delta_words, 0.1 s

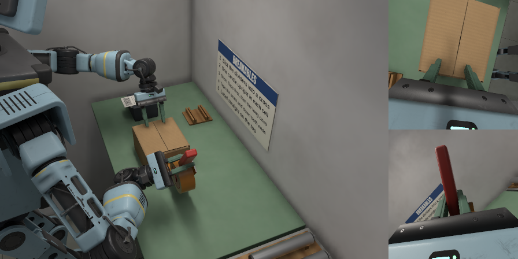R -10 776 813, 93 -35 15, 33 56 -76, 22. L -146 864 1119, 17 91 -39, -92 0 -38, 56. Base. Camera 1794, 0 63 78, 100 -1 0

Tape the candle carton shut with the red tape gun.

R left 1 away 6 tipaway 0 close 22 L down 2 tipaway 0 close 1 B500500500
